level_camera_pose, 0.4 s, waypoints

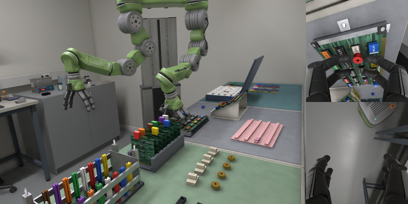R -400 285 1059, 0 100 0, 92 0 -38, 126, tips 18 -74 147, 18 74 147, -18 74 147, -18 -74 147. L 108 385 1030, 23 95 20, -66 0 75, 29, tips 18 23 131, 18 -22 131, -18 -21 130, -18 21 130. Base. Camera 425, -2 26 97, 100 6 0
R400571515500600500592500462126t500500500i500500500m500500500r500500500 L527596507523595520434500575029t500500500i500500500m500500500r500500500 B500500500

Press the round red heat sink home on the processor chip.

R400571515501600500593500462126 L527594507522596519434500575021t500494500i500504500m500503500r500497500
